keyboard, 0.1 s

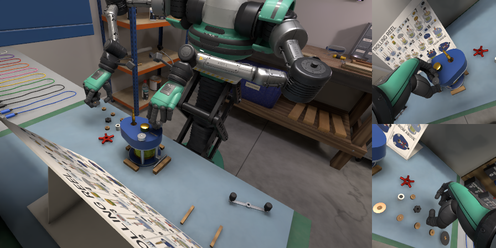R -285 432 635, -1 100 0, -57 -1 -82, 19, tips 17 24 106, 17 71 107, 7 43 74, -10 40 66, -21 39 59. L -41 375 489, -1 100 -2, 53 2 85, 16, tips 15 -31 124, 24 -62 125, 6 -62 125, -9 -40 59, -21 -40 54. Base. Camera 525, 8 60 79, 99 -12 0

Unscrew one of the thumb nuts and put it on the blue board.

R> x1 L> q8 x15
